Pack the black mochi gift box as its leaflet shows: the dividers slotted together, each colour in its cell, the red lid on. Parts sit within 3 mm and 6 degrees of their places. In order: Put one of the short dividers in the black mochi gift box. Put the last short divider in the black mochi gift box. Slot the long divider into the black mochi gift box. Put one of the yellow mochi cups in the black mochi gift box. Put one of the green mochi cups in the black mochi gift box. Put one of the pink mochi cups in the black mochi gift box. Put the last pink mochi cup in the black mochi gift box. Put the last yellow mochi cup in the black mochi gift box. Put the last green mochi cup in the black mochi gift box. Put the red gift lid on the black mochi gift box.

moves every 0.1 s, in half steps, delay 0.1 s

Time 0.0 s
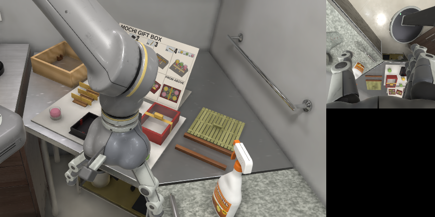C538 R493625341500600500411500545152t500408676i530590678m500590678r470590678e420528401

hold
Ri500503499r500503499
Ri500513494r500513494
Ri500520490r500520490
Ri500528483r500528483
Ri500522485r500522485
Ri500512491r500512491
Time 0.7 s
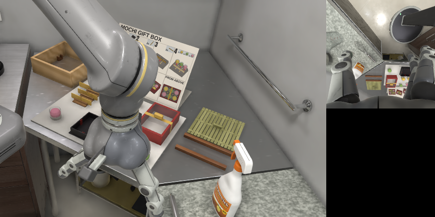C538 R493625341500600500411500545152t500407676i530615665m500590678r470615665e420528401

Ri500506495r500506495
hold
Rt500501500m500499500
R497502505500496500500t500509500m500491500
R494506517500488500500t500512500m500488500
R487514538500470500500t500511499m500489499
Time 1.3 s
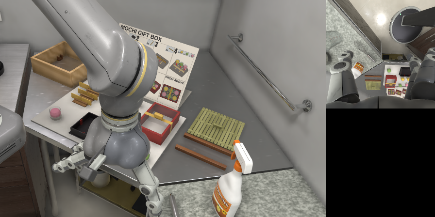C538 R493626342500600500410500543148t500413677i530623658m500584679r470623658e420528401

R479522561500452500500t500509499m500490499
R473528573499442502500t500508500m500489500
R473530578501440503500t500507500m500488500
R475530579501438503500t500507500m500488500
R472530580501438503500t500507500m500488500
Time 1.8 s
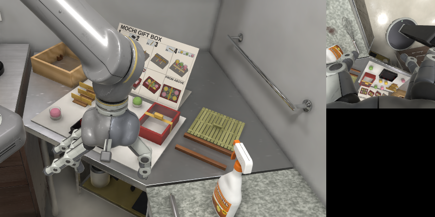C538 R486633360499600500400499495117t500426676i530623658m500566678r470623658e406524398

R469530581501438503500t500507500m500488500
R472530580500438500500t500508500m500488500
R474530580500438500500t500509500m500488500
R472530580501438503500t500510500m500488500
R472530580501440503500t500510499m500488500
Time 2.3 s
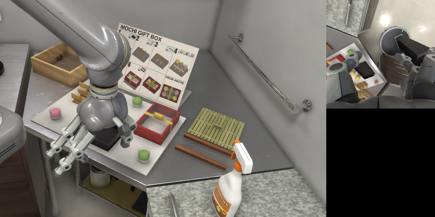C538 R479641382499600498421498438088t500437676i530623658m500548678r470623658e395523392

R472530580499440502500t500510499m500488500
R472530580500438500500t500509500m500488500
R472530580500438500500t500510500m500488500
R472530580500438500500t500512500m500488500
R472530580500438500500t500512500m500488500
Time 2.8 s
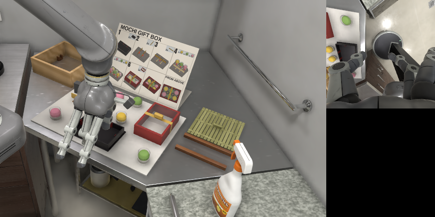C538 R471650404499600496470496405057t500450676i530623658m500530678r470623658e393523391

R472530580499440502500t500512500m500489500
R470530579499440502500t500512500m500495500
R472530580502438501500t500512500m500496500
R472530580503438499500t500512500
R473532578501438498500t500512500
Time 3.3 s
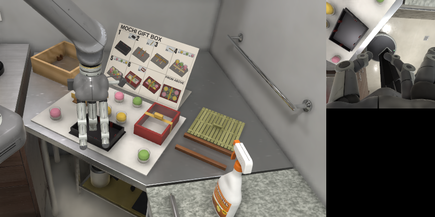C538 R463659426502600494530494405028t500467676i530623658m500519678r470623658e396523397

R473530578500438500500t500505500m500498500
R472530580500438500500t500505498i500499500m500490496r500499500
R472530580501438498500t500504500i500501499m500501500r500501499
R472530580503440499500t500504500i500502498m500502500r500502498
R472530580503438499500t500503501m500505502
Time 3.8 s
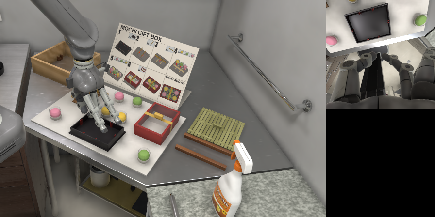C538 R455667449506600495579492439014t500477675i530621661m500514677r470621661e400524410

R475530579503438499500t500502499i500503497m500496499r500503497
R473530578501438498500t500507497i500499500m500487495r500499500
R473530578501438498500t500501500i500505496m500501500r500505496
R472530580502438501500t500500501i500503497m500506502r500503497
R474530580502440501500i500503497r500506494
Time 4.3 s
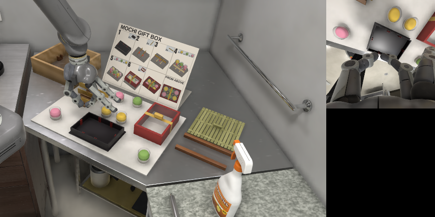C538 R447676470508600499600492495007t500481675i530620661m500511676r470620661e403528424

R475530579503440499500i500505496r500505496
R475530579503438499500i500503497r500503497
R475530579503438499500i500506495r500503497
R475530579503438499500r500505496
R475530579504438500500r500505496
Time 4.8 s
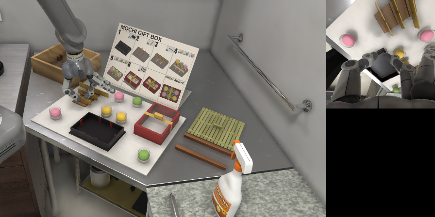C538 R440685492508600504585491553014t500480676i530621661m500517678r470619662e407534439

R476528577504440500500
R476528577503440499500r500503497
R481524561503452499500
R489514539503470499500
R496504518503486499500
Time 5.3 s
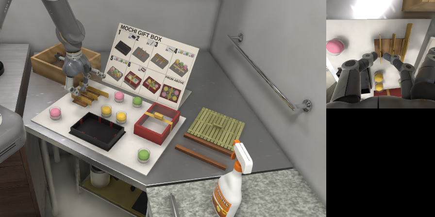C538 R433692512505599509546490588014t500480676i530624657m500517678r470624657e413542450

R499502506502496501500
hold
hold
hold
hold
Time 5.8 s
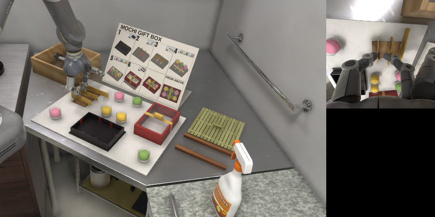C538 R433693513505599510543489590014t500480676i530624657m500517678r470625657e414543451

hold
R503504495
R506510492
R507512490
R506512492
R503514495
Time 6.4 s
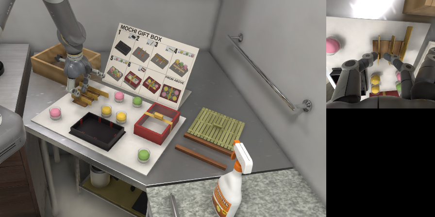C538 R434694512505599510543489590014t500480676i530624657m500517678r470625657e415544452

R502516496
R501520498
R500522500
R499518502
R500510500t500504500m500496500
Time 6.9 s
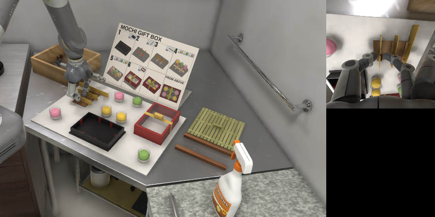C538 R434699511505599510543489590014t500480676i530624657m500517678r470625657e416547455

R500504500m500495500
Rt500505500m500495500
Rt500505500m500495500
Rt500505500m500495500
Rt500505500m500495500
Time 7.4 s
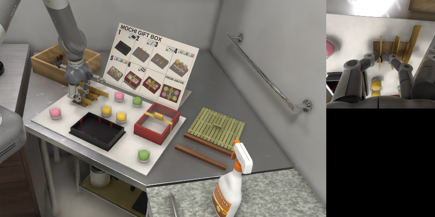C538 R434701511505599510543489590004t500485676i530624657m500512678r470625657e416547456

R501498498t500505500m500496500
R501488498t500502499m500495498r500499501
R500474500t500505497i500496503m500489494r500493506
R502458496500504500500t500508496i500492507m500484492
R505452489500512500500i500492506m500486493r500492506
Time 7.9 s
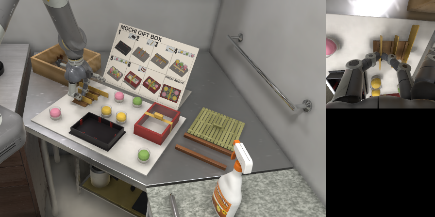C538 R434698511505599510543489590000t500488676i530623658m500509678r470623658e416546454

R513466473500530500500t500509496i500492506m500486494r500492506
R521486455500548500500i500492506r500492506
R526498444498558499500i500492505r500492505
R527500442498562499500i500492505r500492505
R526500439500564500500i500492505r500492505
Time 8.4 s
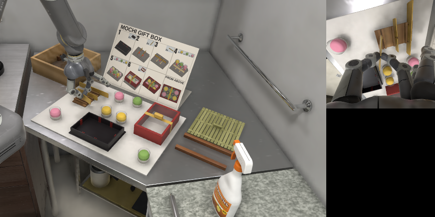C538 R438691502508599508571489570000t500488675i530611668m500508678r470611668e411539447

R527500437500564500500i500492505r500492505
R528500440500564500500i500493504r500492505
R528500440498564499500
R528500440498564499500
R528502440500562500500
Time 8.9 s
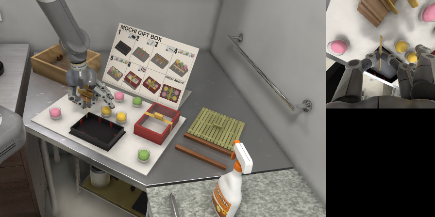C538 R446691485511599502598489515000t500488675i530600675m500509678r470599675e407537444

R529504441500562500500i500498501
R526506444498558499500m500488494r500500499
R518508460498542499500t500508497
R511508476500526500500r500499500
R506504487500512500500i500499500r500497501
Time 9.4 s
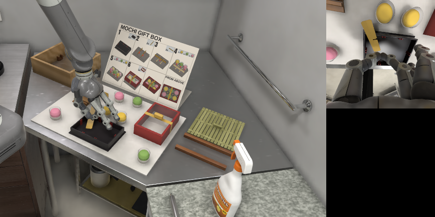C538 R453692470510599496592489462000t500489675i530598675m500507677r470597675e407537444

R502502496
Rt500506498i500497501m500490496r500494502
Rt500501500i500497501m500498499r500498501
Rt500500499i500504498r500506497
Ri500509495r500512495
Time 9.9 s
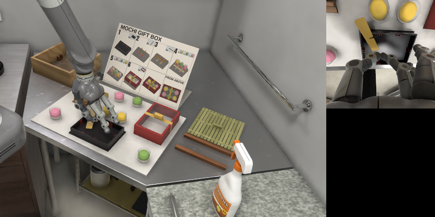C538 R454693469510599496590489457000t500489675i530595676m500508678r470593677e407537445

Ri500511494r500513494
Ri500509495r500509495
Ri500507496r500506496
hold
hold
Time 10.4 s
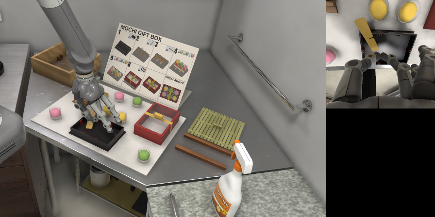C538 R454693469510599496590489457000t500488675i530607670m500508678r470607670e407537445

R500490500t500500499i500503498m500499499r500503498
R500480500500498500500t500492500i500508495m500508500r500508495
R499478502500490500500t500485501i500512491m500517501r500512491
R500482504499478502500t500483501i500513490m500519501r500512490
R500490509498460504500r500508493
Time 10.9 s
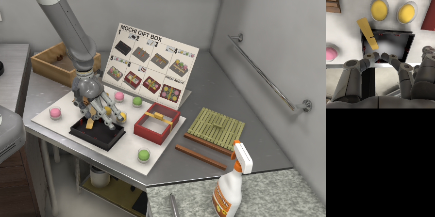C538 R454689469510599496591489460010t500482675i530616664m500515678r470616664e406535442

R500496513498442504500r500505496
R499498513498434504500t500498500
R499500513498434504500m500500499
R498500514498434504500
R498500514498434504500
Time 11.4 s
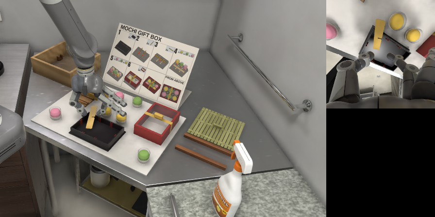C538 R453688472508600499599492512035t500470676i530625657m500528678r470625657e410534438

R500500515497434501500
R500500515497434501500m500500501
R498500514497434503500
R499500513497434503500
R498500514497434501500
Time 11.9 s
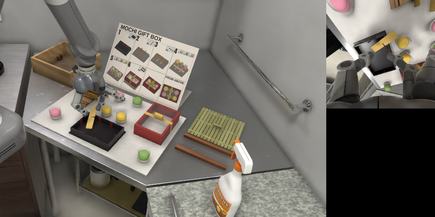C538 R453688476506600501571495570034t500470676i530625657m500528678r470625657e416535435

R500498515498434499500
R500498515496434498500
R498500514496434500500
R498502514496434500500
R498500514496434498500
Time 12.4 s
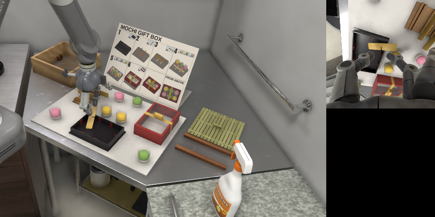C538 R452688480505600501514498599034t500470676i530625657m500527678r470625657e421536434

R498500514497434497500
R498500514497434497500
R498500514499434497500
R498500514499434497500
R498500514499434497500
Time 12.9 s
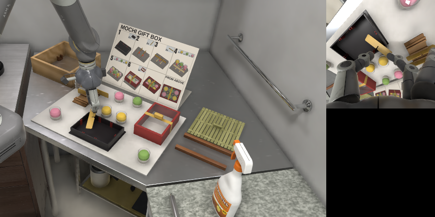C538 R452688485507600502451501587034t500470676i530625657m500527678r470625657e424537433

R498500514499434497500
R498502514500436496500
R499506513500440496500
R498508510499456497500
R499508506501474498500
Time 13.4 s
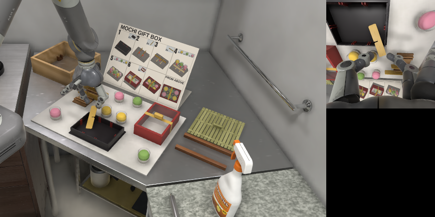C538 R451689488508600506409505542034t500470676i530625657m500527678r470625657e429538432

hold
R500500500500498500500
hold
hold
hold
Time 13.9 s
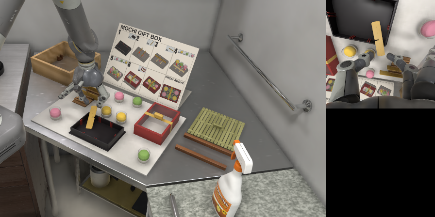C538 R451690489508599506405505531034t500470676i530625657m500527678r470625657e430539432

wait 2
R501504498501498503500
R500508496503494508500
R500508496505494509500
R502508496504498506500
R500512500
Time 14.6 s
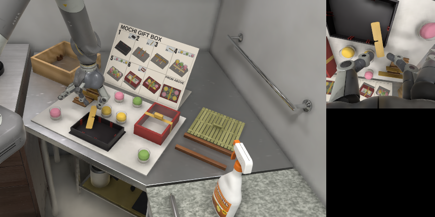C538 R451691489503600508404501528034t500470676i530625657m500527678r470625657e434540430

R499512502
R500510500
R501510498
R500512500
R499512502
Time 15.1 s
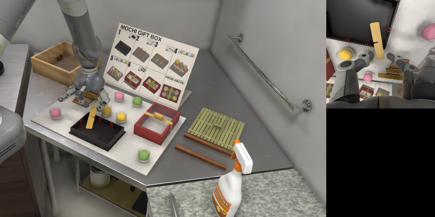C538 R451694489502600509404500528034t500470676i530625657m500527678r470625657e436542431

R500510500
R501510498
R500510500
R500508500
R500504500
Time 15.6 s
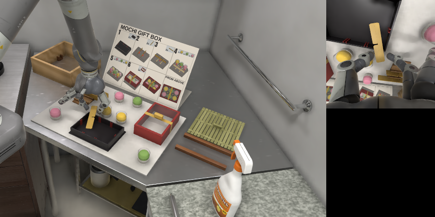C538 R451697489502600509404500528034t500470676i530625657m500527678r470625657e437544433

R498504499
hold
hold
hold
hold
Rt500505500m500494500
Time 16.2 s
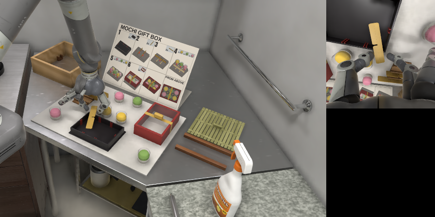C538 R451698489502600509404500528034t500470676i530625657m500527678r470625657e437544434

hold
Rm500494500
Rt500505500
Rt500502499i500499501m500496498r500499501
Rt500504499i500495504m500492497r500495504
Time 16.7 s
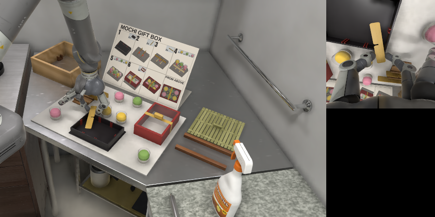C538 R451698489502600509404500528024t500475676i530625657m500522679r470625657e437544434

Ri500493506r500493506
Rt500505499i500493506m500492498r500493506
Ri500492506m500493498r500492506
Ri500492506r500492506
R500498500i500493505r500492506
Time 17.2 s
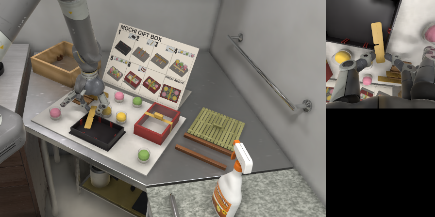C538 R451698489502600509404500528022t500475676i530615665m500520678r470615665e437544434

R500494500i500493505r500492505
R500488500
R500482500497500501500
R502476501492500503500t500505498r500496502
R504472502487498505500r500496502
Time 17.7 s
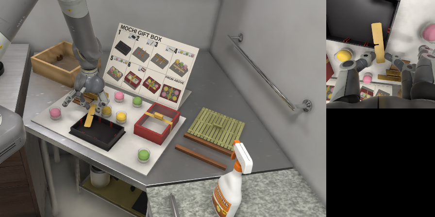C538 R451695489502600507404500528022t500475676i530607671m500520678r470606671e437543432

R501472503482498510500r500495502
R501474503477498511500
R503478503474498512500
R500482504474498512500
R500486504477498511500
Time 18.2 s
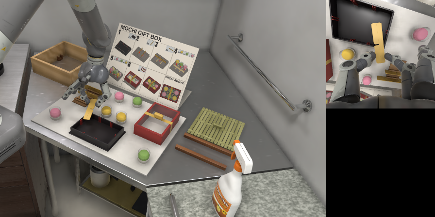C538 R451688489492599488404496526022t500475676i530607671m500520678r470600673e439545433

R501490503480500510500
R501494503486500507500
R502498501492500503500
hold
hold
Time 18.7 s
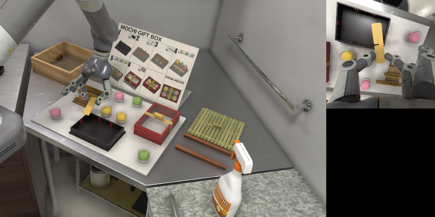C538 R451685489486596475404493526022t500475676i530607671m500520678r470600673e442550438

hold
hold
R504496495500508500500
R512492492500518500500
R525492485500534500500
R535494481499550502500
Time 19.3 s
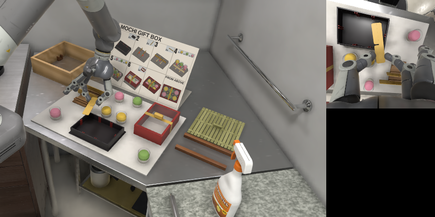C538 R453685488484596477407493536022t500475676i530607671m500521678r470600673e442549437

R541496477501558503500
R542498475501560503500e521500464
R540500475501558503500e520498465
R540500476501558503500e514496469
R540500476500560500500e510496469
